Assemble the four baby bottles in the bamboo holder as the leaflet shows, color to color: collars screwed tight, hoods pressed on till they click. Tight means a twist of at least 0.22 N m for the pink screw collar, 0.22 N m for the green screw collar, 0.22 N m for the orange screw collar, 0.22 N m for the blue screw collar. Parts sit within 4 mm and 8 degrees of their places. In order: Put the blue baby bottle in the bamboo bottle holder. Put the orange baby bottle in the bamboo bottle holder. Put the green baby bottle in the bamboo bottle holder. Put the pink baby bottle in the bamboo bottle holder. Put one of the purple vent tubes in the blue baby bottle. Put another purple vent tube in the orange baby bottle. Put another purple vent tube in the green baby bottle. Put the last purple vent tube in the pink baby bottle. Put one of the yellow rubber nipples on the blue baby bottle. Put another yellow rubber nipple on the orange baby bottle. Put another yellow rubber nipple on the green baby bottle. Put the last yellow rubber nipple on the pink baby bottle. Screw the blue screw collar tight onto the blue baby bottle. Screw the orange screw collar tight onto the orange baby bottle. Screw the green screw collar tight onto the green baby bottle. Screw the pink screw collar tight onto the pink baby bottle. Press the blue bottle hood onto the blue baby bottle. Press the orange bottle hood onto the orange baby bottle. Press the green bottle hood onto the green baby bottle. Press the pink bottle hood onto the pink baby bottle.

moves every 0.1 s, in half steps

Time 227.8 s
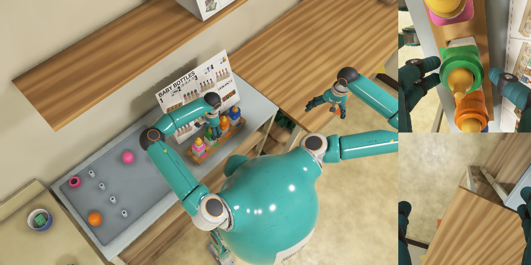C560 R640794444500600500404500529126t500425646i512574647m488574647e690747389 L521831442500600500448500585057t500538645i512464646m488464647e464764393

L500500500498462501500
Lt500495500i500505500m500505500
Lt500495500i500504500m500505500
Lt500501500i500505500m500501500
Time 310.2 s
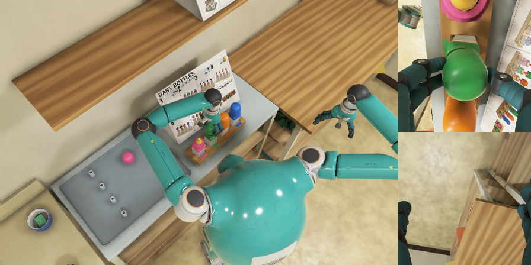C560 R645794425500600500412500548126t500425646i512574647m488574647e683747361 L521825442500600500430500572042t500531645i512472646m488471646e455767405

hold
L500512500
L500516500
L499520498
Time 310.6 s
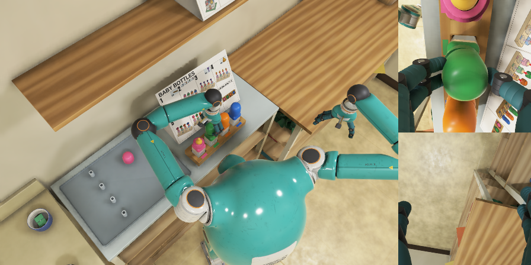C560 R645794425500600500412500548126t500425646i512574647m488574647e683747361 L521826442500600501430500572042t500531645i512472646m488471646e455767405

L499524498
L500528500
L500530500
L499530498
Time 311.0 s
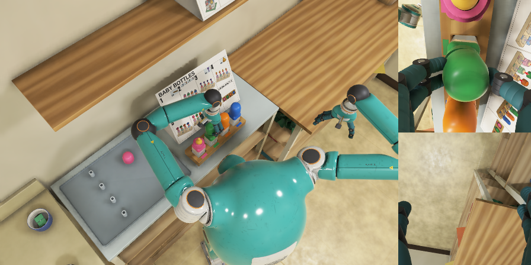C560 R645794424500600500412500548126t500425646i512574647m488574647e683747361 L521826442501600501430500572042t500531645i512473645m488472645e455768405

hold
L498516501
L498504501
L500502500
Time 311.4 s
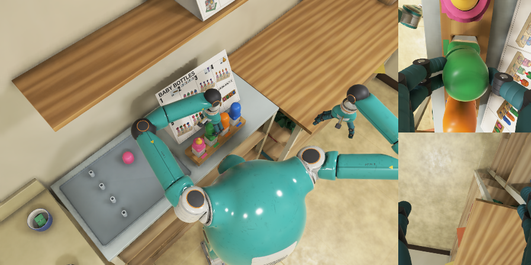C560 R645794425500600499412501548126t500425646i512574647m488574647e683747361 L521826442501600500430501572042t500531645i512472645m488472645e455768405

hold
hold
hold
L500494500
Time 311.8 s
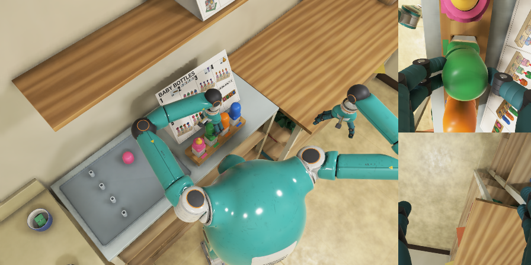C560 R645794425500600500412500548126t500425646i512574647m488574647e683747361 L521825442500600500430500572042t500531645i512472646m488471646e455767405

L500478500
L500458500
L500450500
L500458500
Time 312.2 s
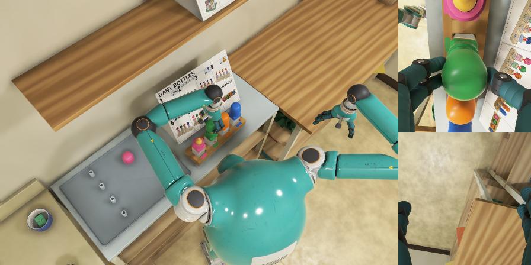C560 R645794425500600500412500548126t500425646i512574647m488574647e683747361 L521818442499600501430499572042t500531645i512472646m488471646e455763405

L500472500
L500486500
hold
hold
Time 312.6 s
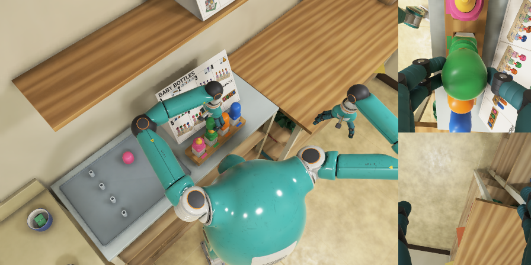C560 R645794425500600500412500548126t500425646i512574647m488574647e683747361 L521813442499600500430499572042t500531645i512472646m488471646e456761404

L502512499500500503500
L504524499502500506500
L503534500
L501536502501500502500
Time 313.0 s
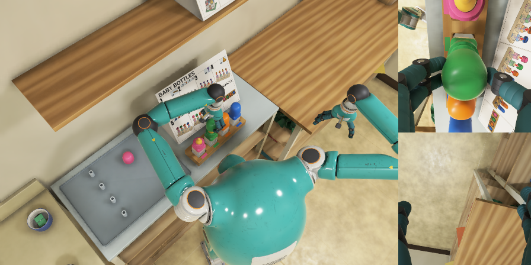C560 R645794425500600500412500548126t500425646i512574647m488574647e683747361 L522818442497600502430497572042t500531645i512472646m488471646e457762405

L500534500500500503500
L502528499
L500524500
L500520500
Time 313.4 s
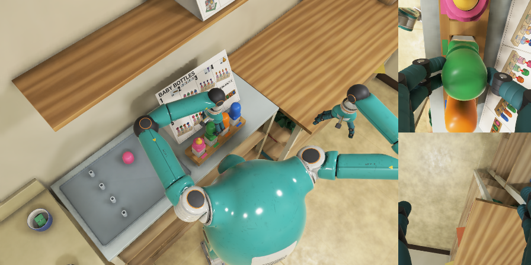C560 R645794425500600500412500548126t500425646i512574647m488574647e683747361 L522824442496600502430496572042t500531645i512472646m488471646e457765406

L500514500501500502500
L500510500
L500506500
hold
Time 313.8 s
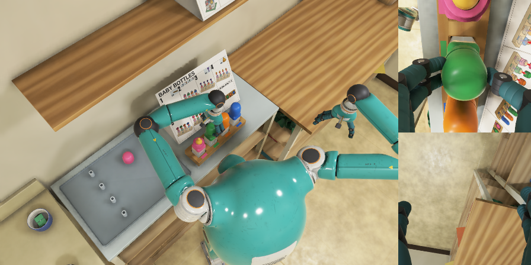C560 R645794425500600500412500548126t500425646i512574647m488574647e683747361 L522826442495600502430495572042t500530645i512471646m488471646e457766407

hold
L500506500
L500510500i500524492m500524492
L500514500
L500518500
L498520501
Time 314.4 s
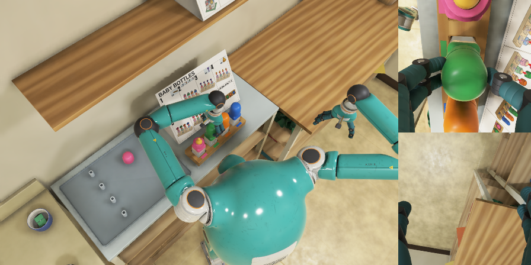C560 R645794424500600500412500548126t500425646i512574647m488574647e683747361 L522827442495600503430495572042t500530645i512472646m488471646e457767407

L497524500t500470489i500523494m500523494
hold
L498520501
L498512501
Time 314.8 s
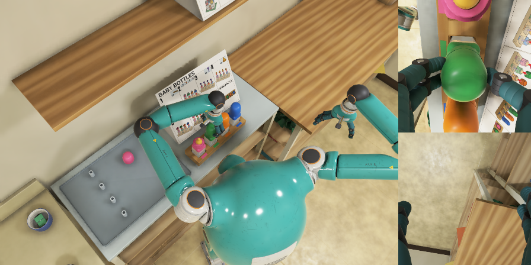C560 R645794424500600500412500548126t500425646i512574647m488574647e683747362 L522827442495600503430495572042t500530645i512471646m488470646e457767407

L499504498
L500502500
hold
hold
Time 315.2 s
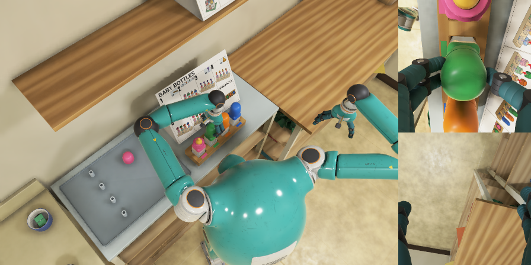C560 R645794425500600500412500548126t500425646i512574647m488574647e683747361 L522826442495600502430495572042t500530645i512471646m488470646e457767407

hold
L498502501t500477492i500518495m500518495
Lt500492498i500506499m500506499
L500500500t500501500i500499500m500499500
Lt500502500i500498500m500498500
Lt500503500i500497500m500497500
Lt500504500i500496500m500496500
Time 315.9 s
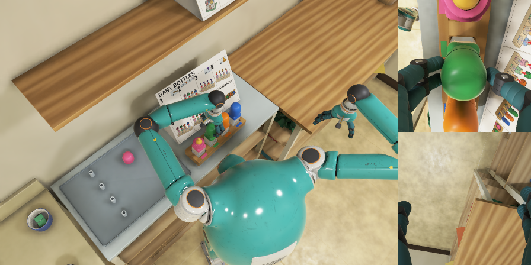C560 R645794425500600500412500548126t500425646i512574647m488574647e683747361 L522826442495600502430495572048t500533645i512468646m488467646e457767407

hold
Li500497500m500498500
L500498500
L500484500e499484496
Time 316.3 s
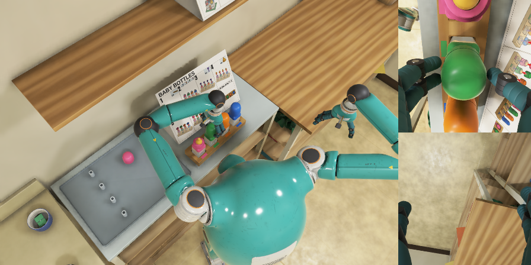C560 R645794425500600500412500548126t500425646i512574647m488574647e683747361 L522826442495600502430495572054t500536645i512465646m488464646e457766407

L498464501t500501500
L496440501
L489428496499500498500t500503501i500498500m500498500
L467444493
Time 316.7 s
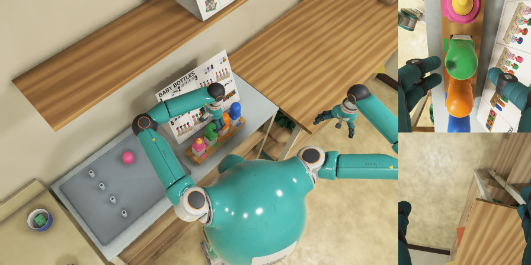C560 R645794425500600500412500548126t500425646i512574647m488574647e683747361 L521814441495600502430495572055t500537645i512464646m488464646e457759405

L440468489
L410488479
L388500474499500498500
L378514471
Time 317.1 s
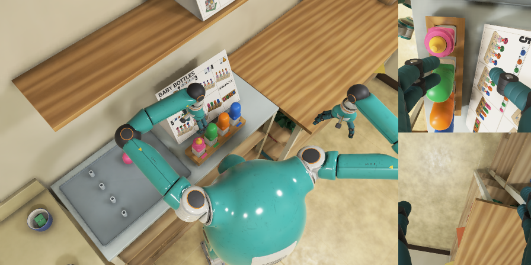C560 R645794425500600500412500548126t500425646i512574647m488574647e683747361 L499810437496600502430496571059t500539646i512463646m488463646e443759393

L378524471499500498500
L379536473
L383544475
L388550474500500500500e457516417
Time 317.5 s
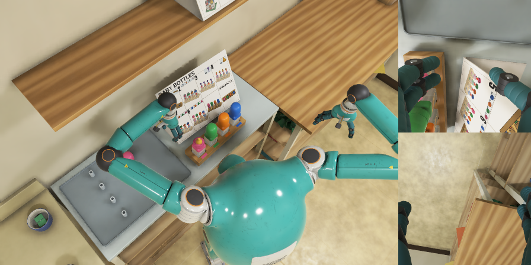C560 R645794425500600500412500548126t500425646i512574647m488574647e683747361 L476817432498600501430497572059t500539646i512463646m488463646e429763374

L385552473e464512419
L384552472500500500500e472512423
L385552473499500498500
L385548473
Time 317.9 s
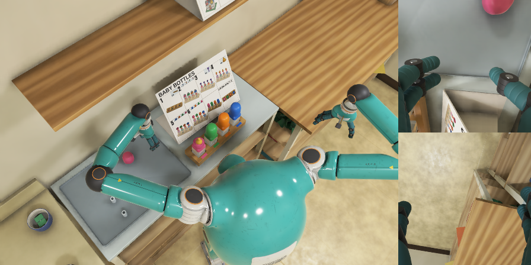C560 R645794425500600500412500548126t500425646i512574647m488574647e683747361 L448830426499600501430499572059t500539646i512463646m488463646e422766357

L387554472
L397548476
L413542480500500500500
L440536486
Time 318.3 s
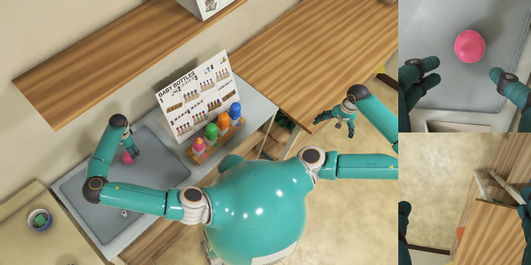C560 R645794425500600500412500548126t500425646i512574647m488574647e683747361 L427840421500600500430500572059t500539646i512463646m488463646e420769348

L468528492
L488516497
hold
hold
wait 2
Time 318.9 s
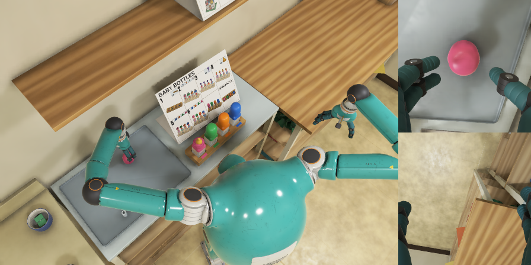C560 R645794425500600500412500548126t500425646i512574647m488574647e683747361 L424843421500600500430499572059t500539646i512463646m488463646e419770347

hold
L501498502
hold
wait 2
L500518500
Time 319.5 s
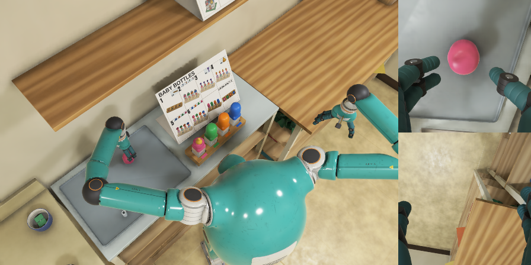C560 R645794425500600500412500548126t500425646i512574647m488574647e683747361 L424843421500600500430499572059t500539646i512463646m488463646e420770347

L500538500
L500548500
L502548499
L503540500
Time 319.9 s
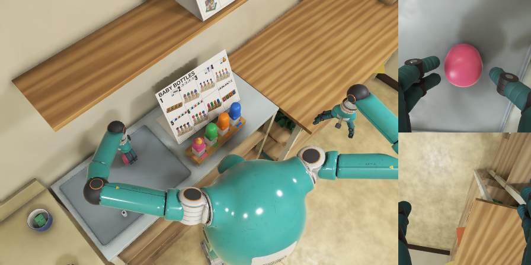C560 R645794425500600500412500548126t500425646i512574647m488574647e683747361 L425852421500600500430500572059t500539646i512463646m488463646e419774348

L503526500
L500512500
L500504500
hold
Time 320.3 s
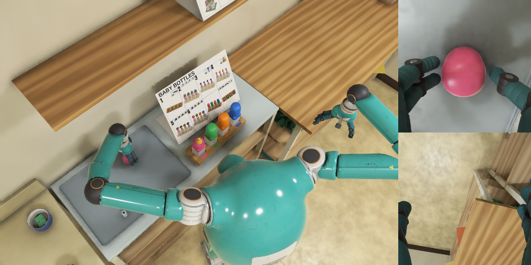C560 R645794425500600500412500548126t500425646i512574647m488574647e683747361 L425856421500600500430500572059t500539646i512463646m488463646e419776349

Lt500496500i500504500m500504500
Lt500495500i500505500m500505500
Lt500495500
Lt500495500i500505500m500505500
Lt500495500i500505500m500505500
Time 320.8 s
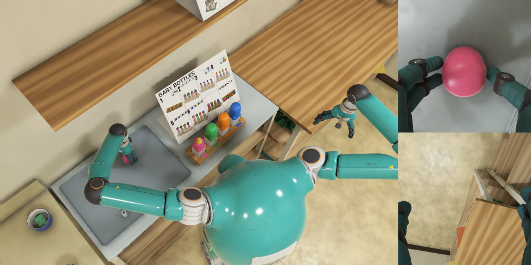C560 R645794425500600500412500548126t500425646i512574647m488574647e683747361 L425856421500600501430500572049t500534646i512468646m488468646e419776349

Lt500495500i500505500m500505500
Lt500500499i500499500m500505500
Lt500493498i500504499
Lt500481494i500513497m500512497
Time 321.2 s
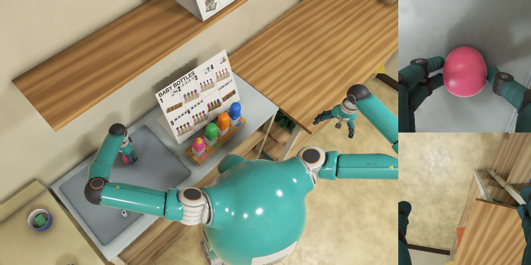C560 R645794425500600500412500548126t500425646i512574647m488574647e683747361 L425856421500600501430500572046t500533645i512469646m488471647e419776349

Lt500470490i500522494m500520494
Lt500470489i500524493m500523493
L500498500t500470489i500525493m500524493
L500480500m500524492
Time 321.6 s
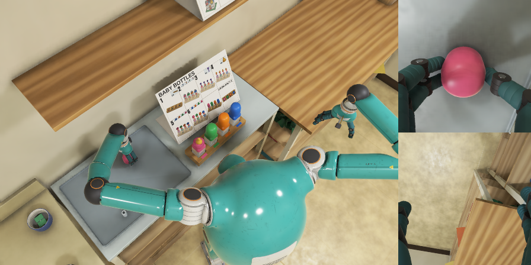C560 R645794425500600500412500548126t500425646i512574647m488574647e683747361 L425855421500600500430500572042t500529645i512470646m488471647e419776349

L503460500e500476497
L517440502
L537428504
L569428507
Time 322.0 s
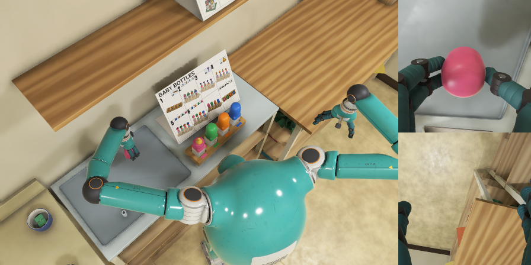C560 R645794425500600500412500548126t500425646i512574647m488574647e683747361 L431841422499600501430499572042t500529645i512470646m488471646e419770348

L599438509
L614442512
L618440514499500498500
L617440513
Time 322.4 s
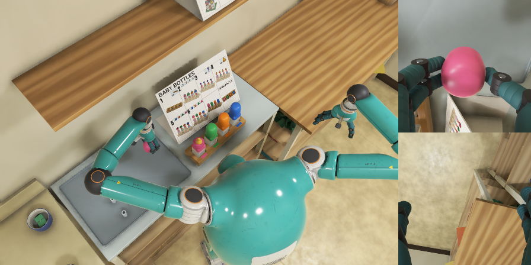C560 R645794425500600500412500548126t500425646i512574647m488574647e683747361 L452830423499600501430499572042t500529645i512470646m488471646e421767354

L618440511e521478562
L618440511e527474570
L618440511e533474578
L618450511e540478583
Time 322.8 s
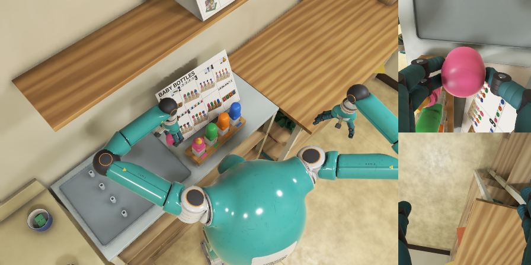C560 R645794425500600499412501548126t500425646i512574647m488574647e683747362 L481815425499600501430499571042t500529645i512470646m488471646e427762370

L620452513
L613472511499500498500
L600498508
L569514507
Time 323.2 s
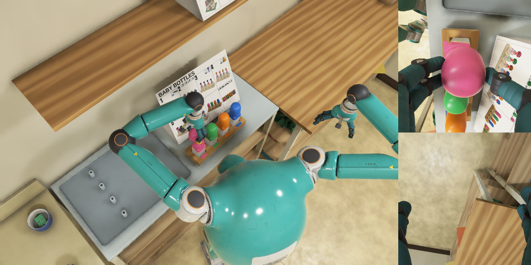C560 R645794425500600500412500548126t500425646i512574647m488574647e683747361 L504811427499600500430499572042t500529645i512470646m488471646e439758388

L537522504
L514518502
hold
hold
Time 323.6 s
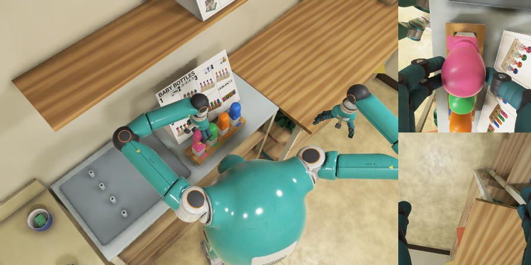C560 R645794425500600500412500548126t500425646i512574647m488574647e683747361 L507814427499600500430499571042t500529645i512470646m488471646e441760391

hold
L500516500
L498532501
L498542501
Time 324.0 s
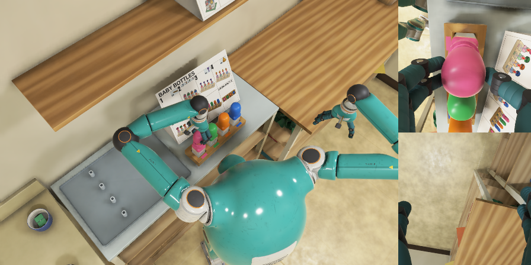C560 R645794425500600500412500548126t500425646i512574647m488574647e683747361 L507819427500600500430500572042t500529645i512470646m488471646e441761392

L500544500
L500540500
L500534500
L500524500
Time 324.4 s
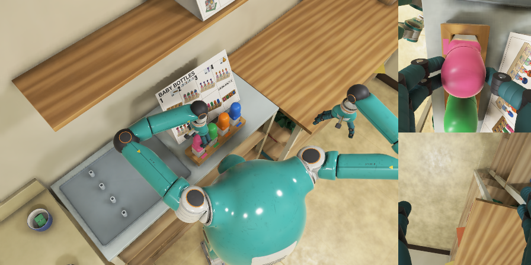C560 R645794425500600500412500548126t500425646i512574647m488574647e683747361 L507826427500600500430500572042t500529645i512470646m488471646e440766392

L498520501
L497520500
L497518500
L498510501
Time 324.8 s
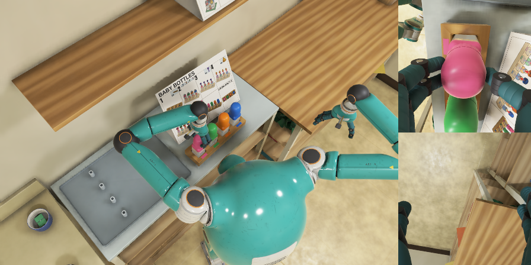C560 R645794425500600500412501548126t500425646i512574647m488574647e683747362 L508826427500600500430500572041t500529645i512470646m488471646e440766392

L498504501
L497504500
L497504500
hold
hold
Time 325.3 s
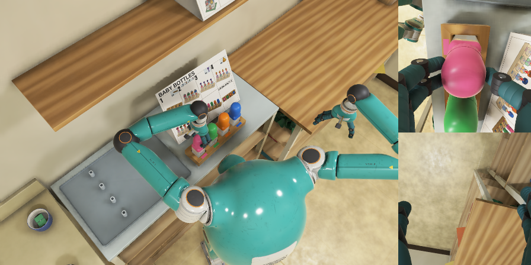C560 R645794425500600500412500548126t500425646i512574647m488574647e683747361 L507826427500600500430500572042t500529645i512470646m488471646e440766392

L498502501t500484496i500512498m500512498
L498500501t500499500i500501500m500501500
L498498501t500502500i500499500m500499500
Lt500503500i500498500m500498500
Lt500503500i500497500m500497500
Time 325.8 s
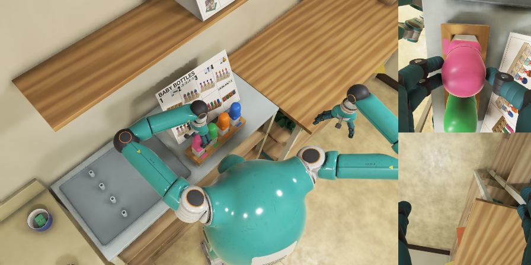C560 R645794425500600500412500548126t500425646i512574647m488574647e683747361 L507825427500600500430500572047t500533645i512468646m488469646e440766392

Lt500504500i500496500m500495500
Lt500504500i500496500m500495500
Lm500497500
L500498500i500499500
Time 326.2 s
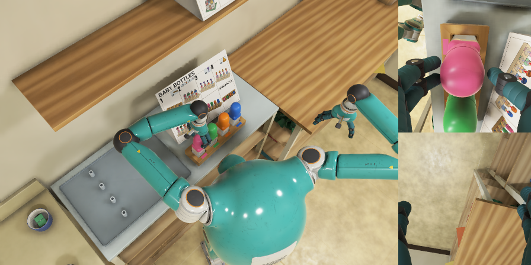C560 R645794425500600500412500548126t500425646i512574647m488574647e683747361 L507825427500600500430500572055t500537645i512464646m488464646e440766392

L500484500
L500466500
L498442497
L491422495
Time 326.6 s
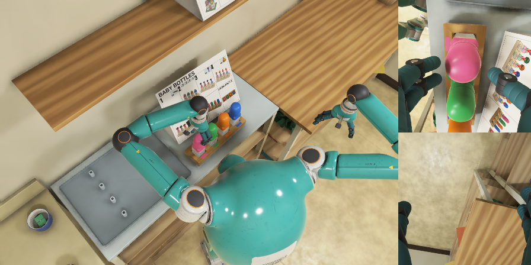C560 R645794425500600500412500548126t500425646i512574647m488574647e683747361 L507816427500600500430499571055t500537645i512464646m488464646e441762391

L466424486e483456462
L440434476
L420440466
L411442461
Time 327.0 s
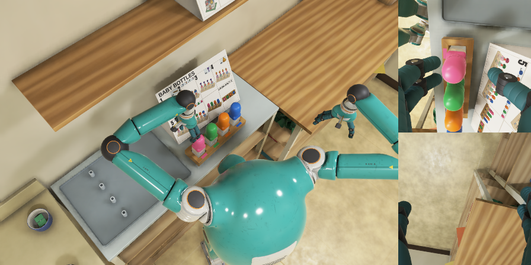C560 R645794425500600500412500548126t500425646i512574647m488574647e683747361 L493801422500600500430500571056t500537645i512464646m488464646e434754379

L415448463
L427458468
L446472476
L466488486
